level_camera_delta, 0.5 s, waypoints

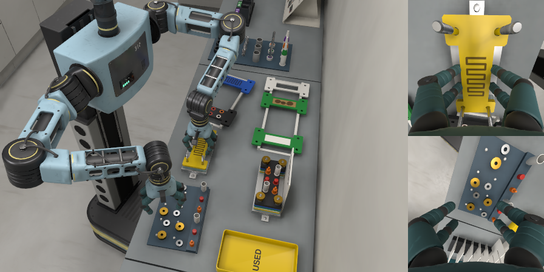R -114 984 594, 0 100 0, 98 0 20, 67, tips 19 -42 127, 19 42 127, -19 41 127, -19 -41 127. L -9 1074 890, 0 100 0, -97 0 22, 46, tips 19 31 130, 19 -31 131, -19 -31 131, -19 31 131. Base. Camera 1115, 0 75 66, 100 -1 0

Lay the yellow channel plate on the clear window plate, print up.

R500500500500500500501t500500500i500501500m500501500r500499500 L500508500500500500486t500496500i500506499m500506499r500494499 B500500500
